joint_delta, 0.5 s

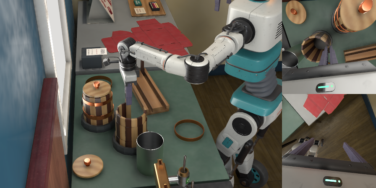R joints -17 130 24 114 -54 77 -145, 381 -318 321, 0 0 -100, 0 -100 0, 128. L joints 86 97 -87 98 90 -89 52, 333 566 180, 0 0 -100, 78 -63 0, 7. Torso joints 378. Base. Camera -516 1555 1130, 51 -64 -57, -78 -62 0

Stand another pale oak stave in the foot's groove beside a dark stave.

L482499484498497534500493 B500500500
